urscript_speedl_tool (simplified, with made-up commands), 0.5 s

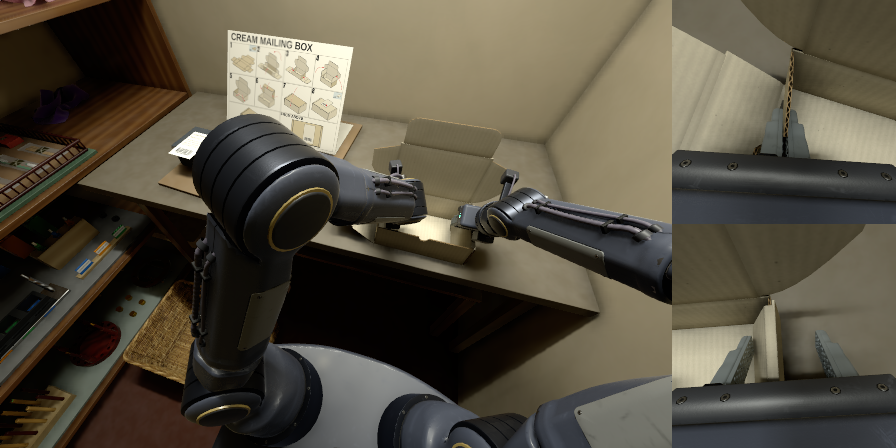R 334 509 393, 16 83 54, 96 0 -29, 66. L 132 527 447, 3 82 57, 100 1 -7, 3. Base. Head 16 52. Camera 546, 0 79 62, 100 0 0

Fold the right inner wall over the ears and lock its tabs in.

right: speedl(in_tool([0.002, -0.005, -0.003, -0.01, 0.00, -0.01]), a=5)
right: rq_move(195)
left: speedl(in_tool([0.000, 0.000, 0.000, 0.00, 0.00, 0.00]), a=5)
left: rq_move(245)
set_base([0.000, 0.000, 0.000])
set_head([0.00, 0.00])
